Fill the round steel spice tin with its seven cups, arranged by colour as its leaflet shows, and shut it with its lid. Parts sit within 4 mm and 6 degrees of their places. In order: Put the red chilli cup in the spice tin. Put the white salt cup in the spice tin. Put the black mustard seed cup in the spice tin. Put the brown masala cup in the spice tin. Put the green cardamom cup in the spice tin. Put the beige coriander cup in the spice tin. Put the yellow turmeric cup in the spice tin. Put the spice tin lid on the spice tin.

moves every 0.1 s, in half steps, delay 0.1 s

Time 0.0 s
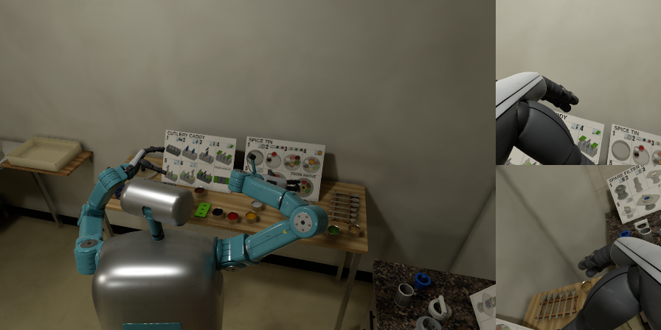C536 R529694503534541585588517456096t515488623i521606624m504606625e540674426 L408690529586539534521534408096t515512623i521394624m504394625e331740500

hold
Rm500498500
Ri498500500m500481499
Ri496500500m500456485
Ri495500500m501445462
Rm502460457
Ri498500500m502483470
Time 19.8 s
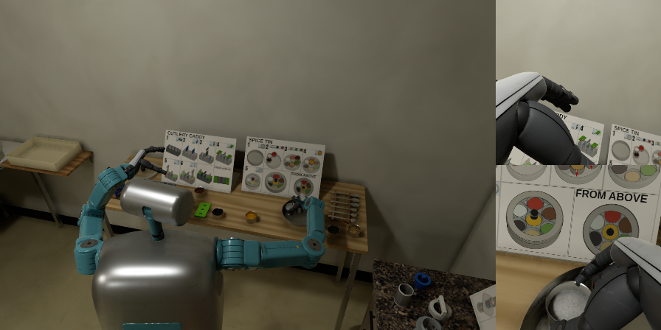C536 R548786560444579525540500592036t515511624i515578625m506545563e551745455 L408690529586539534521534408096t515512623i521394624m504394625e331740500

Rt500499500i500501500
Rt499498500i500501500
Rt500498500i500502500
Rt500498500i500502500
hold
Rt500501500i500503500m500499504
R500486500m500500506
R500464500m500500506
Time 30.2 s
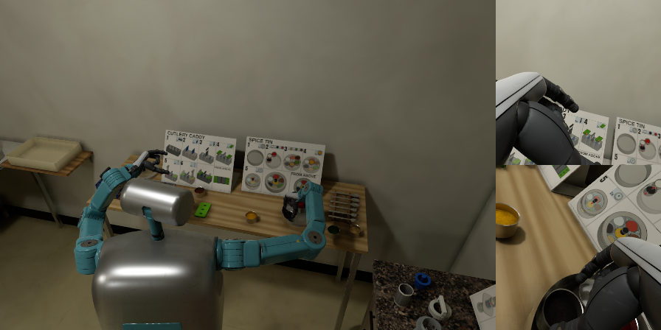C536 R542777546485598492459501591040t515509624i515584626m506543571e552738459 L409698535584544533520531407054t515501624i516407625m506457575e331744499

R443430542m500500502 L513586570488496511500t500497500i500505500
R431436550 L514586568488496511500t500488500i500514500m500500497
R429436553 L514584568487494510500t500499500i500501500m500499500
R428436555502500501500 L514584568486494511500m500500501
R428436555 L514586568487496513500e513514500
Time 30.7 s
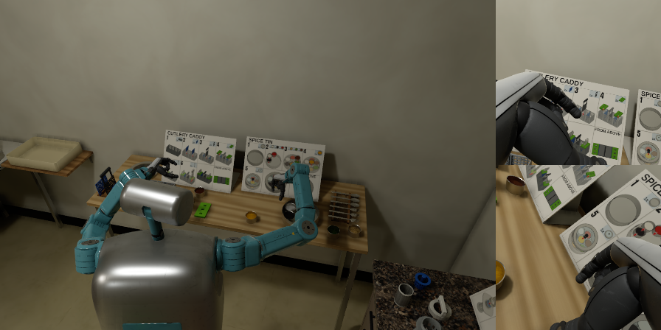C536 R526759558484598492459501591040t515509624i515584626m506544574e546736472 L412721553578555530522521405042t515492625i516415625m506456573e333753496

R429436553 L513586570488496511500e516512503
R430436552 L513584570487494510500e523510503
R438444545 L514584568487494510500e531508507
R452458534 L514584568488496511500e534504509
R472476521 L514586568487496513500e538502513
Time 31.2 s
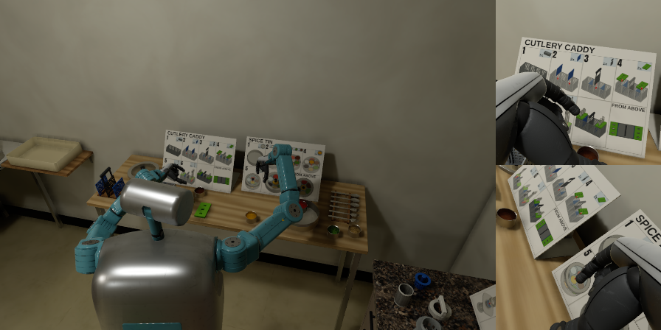C536 R508743571484598492459500591040t515509624i515584626m506544574e534729490 L416744571570567525523512403047t516496624i516411625m506457575e339756497

R488488508 L516584569487494513500e544496515
L516582569488494511500e549492516
R500500500 L514582568488494511500e554486516
L512572561490494510500
L509554546492496507500
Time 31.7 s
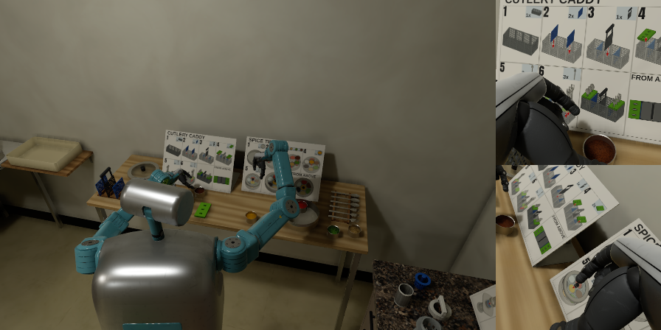C536 R506740573484598493459500591040t515509624i515584626m506544574e530727493 L419768589561577519526503404047t516496624i516411625m506457575e351755501

L506532528495498503500
L503512513
hold
hold
hold
hold
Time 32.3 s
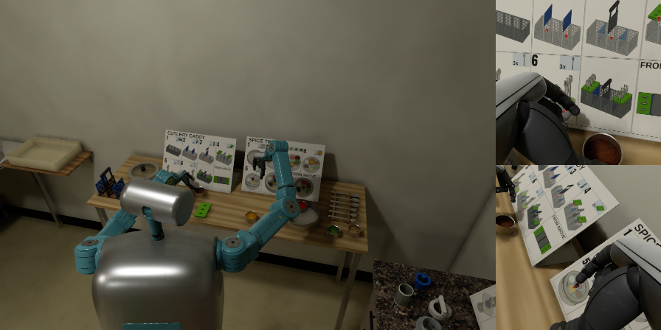C536 R506740573484598493459500591040t515509624i515584626m506544574e530727493 L420774594559579517528500404047t516496624i516411625m506457575e358752503

L512520504
L524540509
L529550508
L525548507502498501500t500497500i500504500
L515540504t500492500i500509500
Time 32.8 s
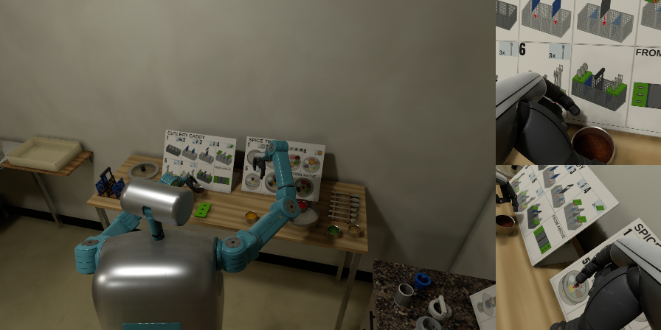C536 R506740573484598493459500591040t515509624i515584626m506544574e530727493 L425782596559579517528500404047t516496624i516411625m506457575e363753503

L507528501t500488500i500512500
L502514501t499490500i499505500
Lt500501500i500501500
L500502500t499497500i500505500m500500499
Lt500493499i501510499m500500497
L500498500t500489499i501512499
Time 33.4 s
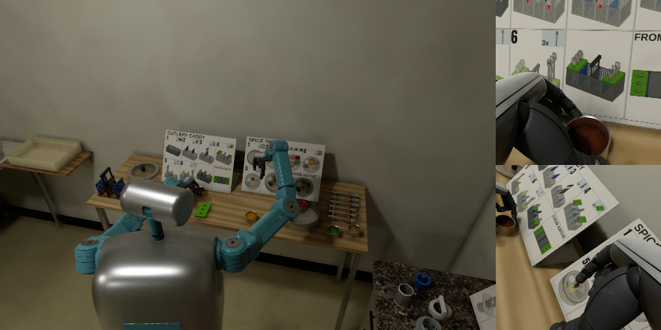C536 R506740573484598493459500591040t515509624i515584626m506544574e530727493 L426787597559579518528501404035t515489625i515420625m506457574e366754502

L498476499m500500497
L493452497t501487499i501513499m500500497
L466436485500492500500m500500497
L437432470498484499500m500500497e427508495
L421434462498480499500m500500497e418508490
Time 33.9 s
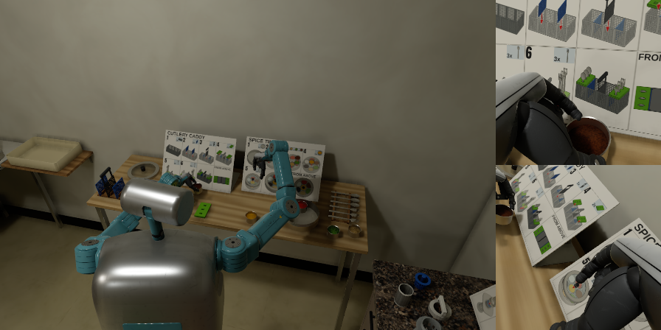C536 R506740573484598493459500591040t515509624i515584626m506544574e530727493 L421777594558579520532500405034t515488624i515421626m506457569e362754502

L416434461500480500500
L417436459500482500500m500500497
L419438460498482499500
L433450469498484499500
L454464478499490502500m500499498
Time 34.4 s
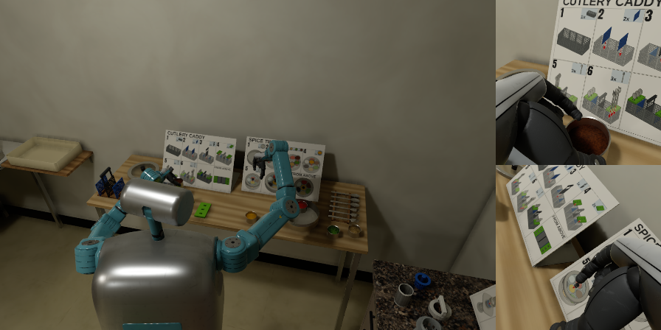C536 R506740573484598493459500591040t515509624i515584626m506544574e530727493 L400760584554578530549500413034t515488624i515421626m506457565e342755499

L476482488499496502500
hold
hold
hold
L500498500
B501497495
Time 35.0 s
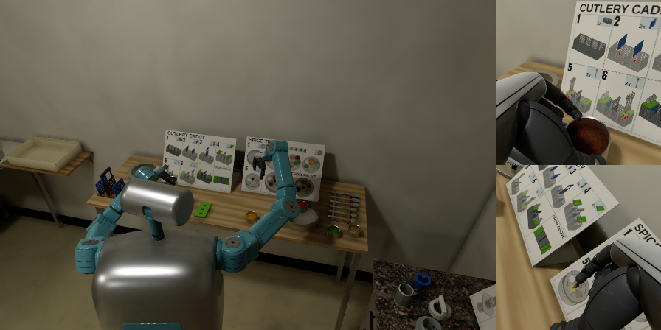C536 R506740573484598493459500591040t515509624i515584626m506544574e530727493 L395756582553579532551500414035t515488624i515421626m506456563e338754498

B503492485
B505486474
B507480464
B509475455
B510470447
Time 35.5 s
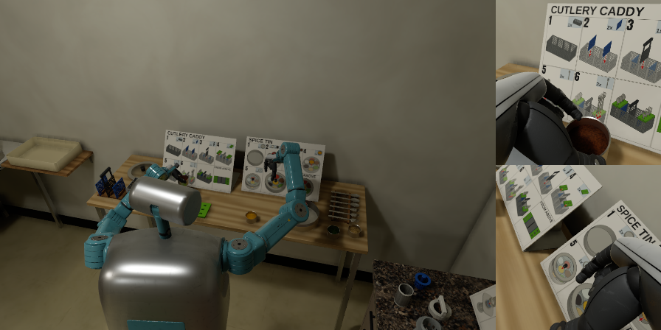C536 R523740568484598494466500594040t515509624i515584626m506544574e542727487 L413756586555579527544500410035t515488624i515421626m506456563e351754506

B511466440
B511463434
B512461429
B513459426
B513458424
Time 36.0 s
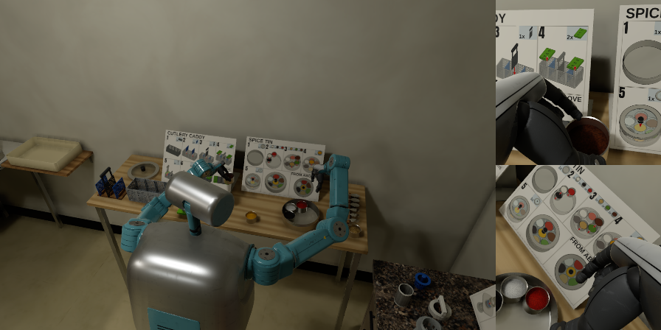C536 R577740545483598498490500599040t515509624i515584626m506544574e576727461 L475756588560579513522500402035t515488624i515421626m506456563e395754526

B513457423
B513458424
B512459427
B512462431
B511465436
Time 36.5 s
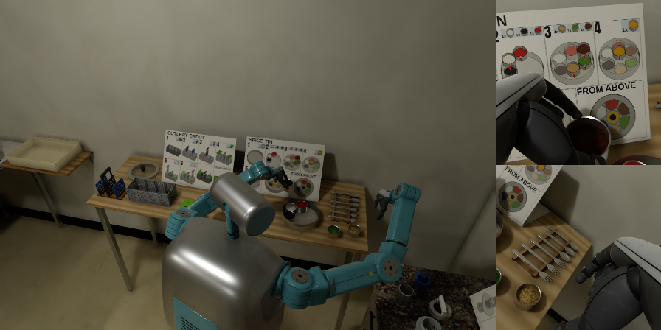C536 R633741499483598503519500598040t515509624i515584626m506544574e607727420 L548756571561579495492500400035t515488624i515421626m506456563e453754535

B510468443
B509472451
B508478459
B506483468
B504488478
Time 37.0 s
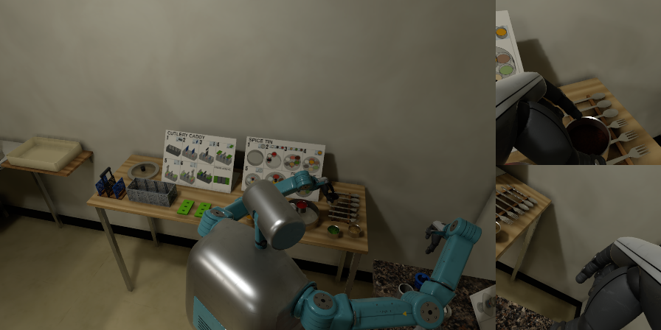C536 R664741457484598507539500592040t515509624i515584626m506544574e621727385 L595756545559579483471500404035t515488624i515421626m506456563e495754530

B502494489
hold
hold
hold
hold
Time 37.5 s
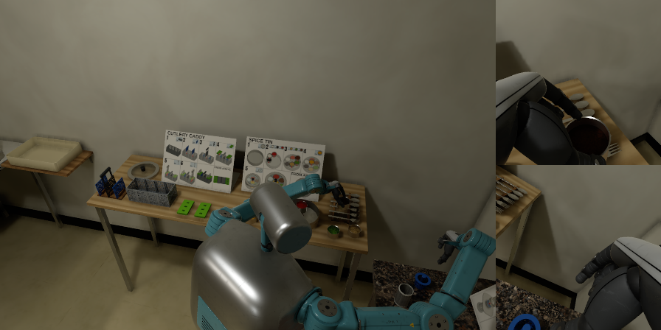C536 R668740449484598508543500590040t515509624i515584626m506544574e623727378 L603756539558579480467500405035t515488624i515421626m506456563e503754528

L501500498
R500500500
hold
hold
L480510509500496500500
L455520520500490500500
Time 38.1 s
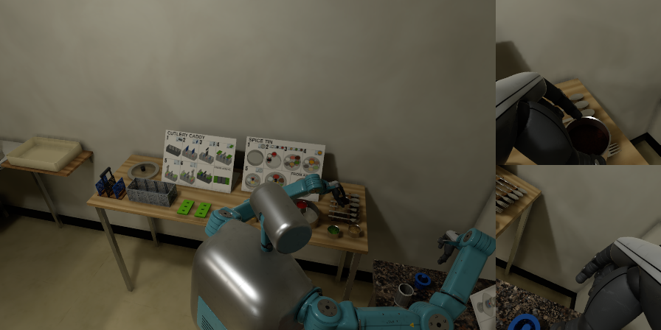C536 R668740449484598507543500590040t515509624i515584626m506544574e623727378 L603756539558579480467500405035t515488624i515421626m506456563e503754528

L429534530500484500500
L413542538500480500500
L406546543500478500500
L410544541500478500500e416522509
L428536532499482502500e430512507
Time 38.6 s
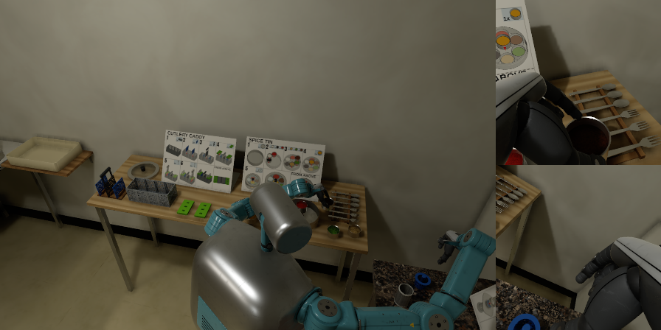C536 R668740449484598508543500590040t515509624i515584626m506544574e623727378 L585765548561579489482500402035t515488624i515421626m506456563e486762531

L448524523499488502500
L473512511500494500500
hold
hold
L500500500
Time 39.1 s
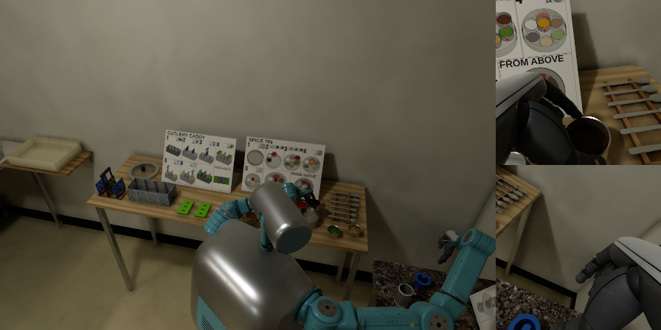C536 R668740449484598508543500590040t515509624i515584626m506544574e623727378 L573771553562578495492500400035t515488624i515421626m506456563e474764531

L498500499
L493492489
L486486476499498502500
L474488459
L467494448
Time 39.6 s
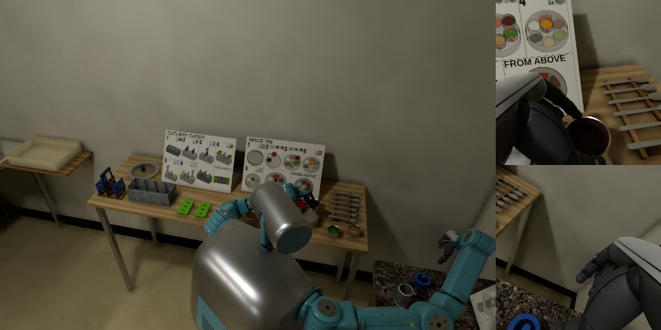C536 R668740449484598507543500590040t515509624i515584626m506544574e623727378 L571769549561579495492500400035t515488624i515421626m506456563e474764531

L471498453
L479500465
L489500481
hold
L500500500
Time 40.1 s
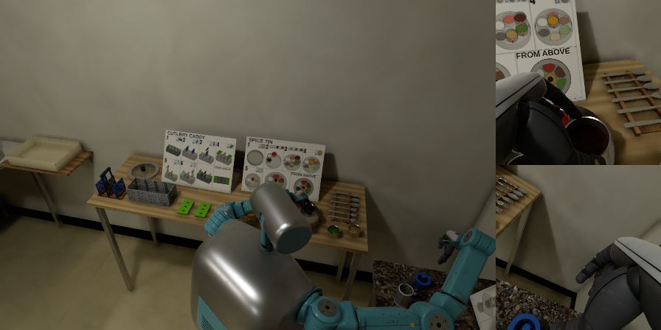C536 R668740449484598508543500590040t515509624i515584626m506544574e623727378 L565769540561579495492500400035t515488624i515421626m506456563e471766530

hold
L502500504
L509502520
L517504542e502488507
L525506559t502487499m500499499e505484509
L525510564502502501500
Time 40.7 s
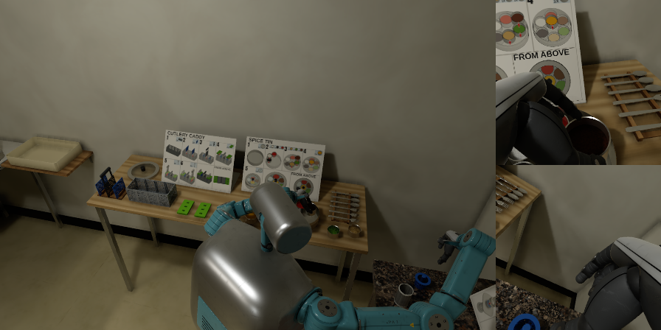C536 R668740449484598507543500590040t515509624i515584626m506544574e623727378 L567769545561579495492499400035t515488624i515421626m506456563e471765531

L518516545
L508524522
L502526507
L499528502
L500528500
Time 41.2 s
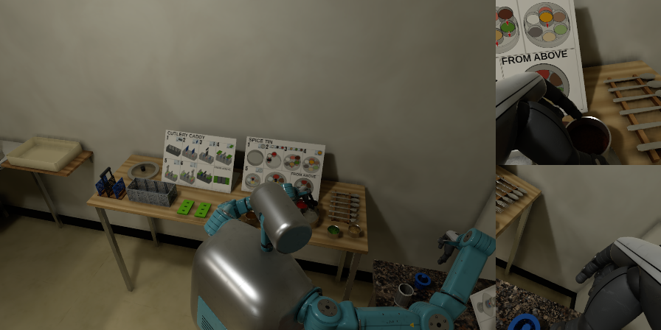C536 R668740449484598507543500590040t515509624i515584626m506544574e623727378 L571774554560579495491500400035t516488624i515421626m506455562e472764531

L500528500
L500526500
L498526499
L498526499
L500522500
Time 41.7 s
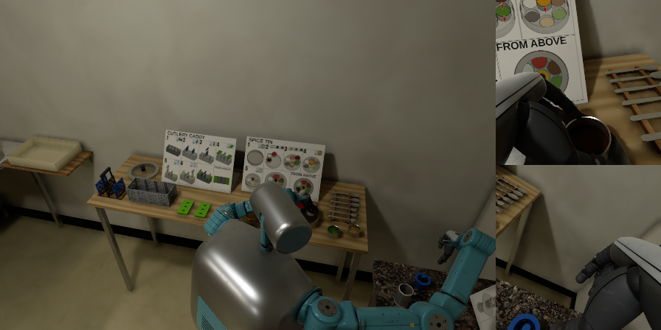C536 R668740449484598507543500590040t515509624i515584626m506544574e623727378 L571781554561579495491500400035t516488624i515421626m506455562e470767529

L500518500
L500514500
L500508500
hold
hold
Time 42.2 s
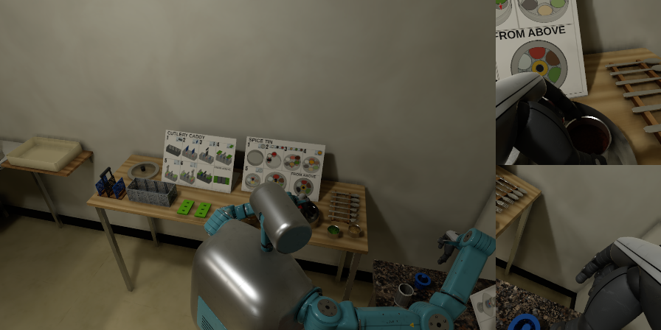C536 R668740449484598508543500590040t515509624i515584626m506544574e623727378 L571786554561579495491500400035t516488624i515421626m506455562e469769528

Lt500493499i500506499
Lt499500500i499500500
Lt500501500i500499500
Lt500502500i500499500
Lt500502500i500498500
Lt500502500i500497500
hold
Lt500499500i500498500m500501505
L500488500m500502507
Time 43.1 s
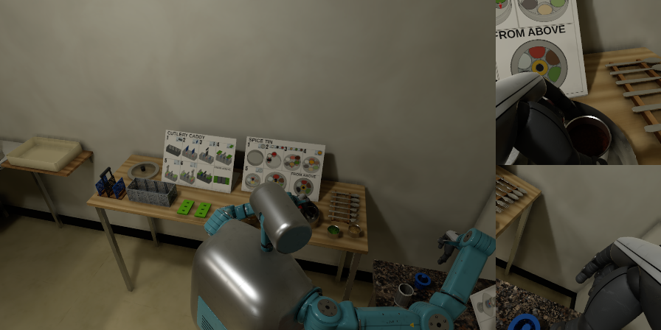C536 R668740449484598507543500590040t515509624i515584626m506544574e623727378 L571786554561579495491500400041t516492624i515417626m506455562e469769528

L500466500t499499500i500499500m500502507
L503442497500504500500t499505500i500494500m500500506e508476519
L506428492500512500500m500500505e510466523
L511430483500522500500t500504500i500496500e511468522
L520448469500530500500e510476516
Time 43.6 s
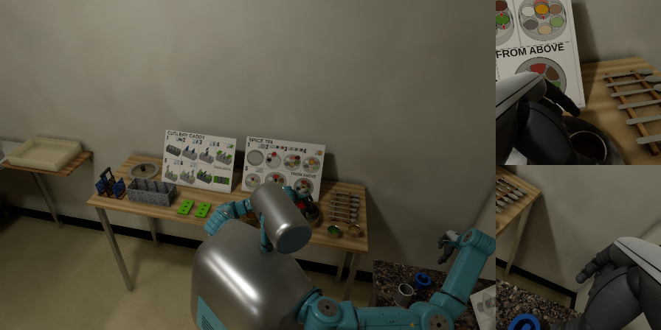C536 R668740449484598507543500590040t515509624i515584626m506544574e623727378 L572775553561579493488500401045t515494624i515412626m506456572e471765531

L530472457498536499500
L536488449498538499500
L538500443500538500500
L538508443500538500500
L537516445498538499500
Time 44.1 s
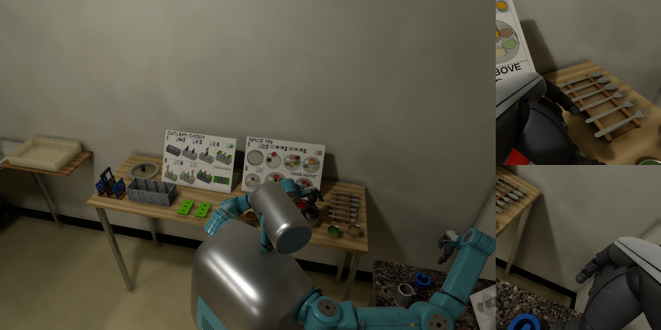C536 R668740449484598507543500590040t515509624i515584626m506544574e623727378 L579768541555579474457500410047t515496624i515411626m506457574e475761533

L536522449500538497500
L531524455500532497500
L522520466500524500500
L515514479500516500500
hold
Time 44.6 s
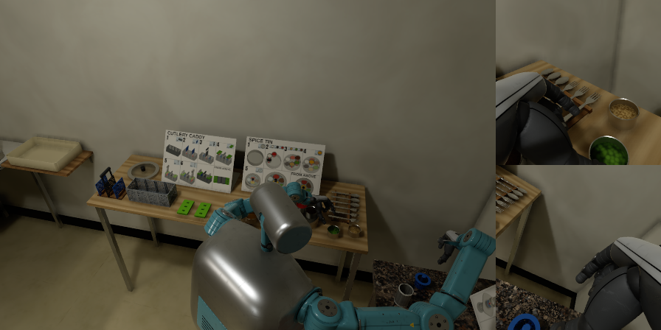C536 R668740449484598507543500590040t515509624i515584626m506544574e623727378 L587773528545579458432500427047t515496624i515411626m506457574e480763531

L500502500
hold
hold
hold
L509520492
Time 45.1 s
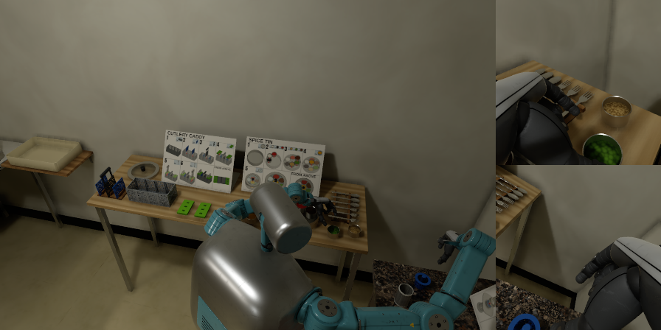C536 R668740449484598507543500590040t515509624i515584626m506544574e623727378 L588774527544579457430500429047t515496624i515411626m506457574e481763531

L517540483
L519550479
L517548483t500498500i500502500
L512540489t500492500i500507500
L505528494t500488500i500511500
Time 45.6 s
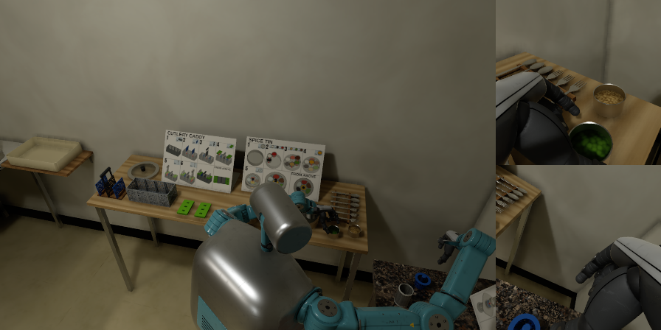C536 R668740449484598507543500590040t515509624i515584626m506544574e623727378 L592784523544579457430500429045t515495624i515412626m506457574e483767528

L501514498t500489500i500511500
L500504500t500497500i500503500
Lt500494499i501506499m500500498
L500502500499500502500t500490499i501510499m500500497
Lm500500497
Lt500487499i501513499m500500497
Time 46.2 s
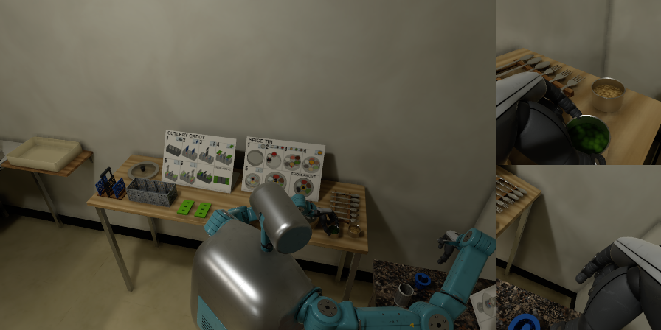C536 R668740449484598507543500590040t515509624i515584626m506544574e623727378 L592787523544579457430500429034t515487624i515419625m506457571e483769526

L500496500m500500497
L500476500500502500500m500500497
L499452502500504500500m500500497e503474518
L488424511501510498500
L474410523500520500500t501487499m500500497
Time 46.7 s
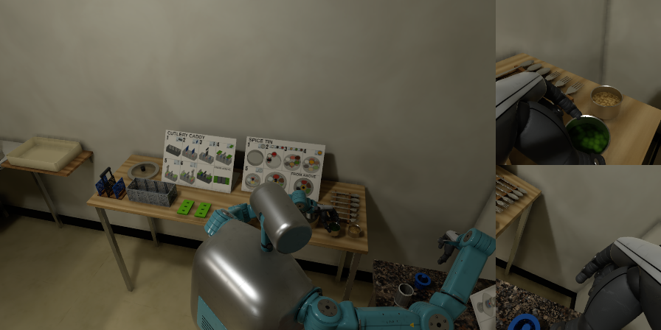C536 R668740449484598508543500590040t515509624i515584626m506544574e623727378 L592780523543579456428500430034t515487625i515420625m506456567e484766528

L454420538500526500500
L434444552500528500500
L423482561500530500500m500499498
L423512561500528500500
L440528549498522499500
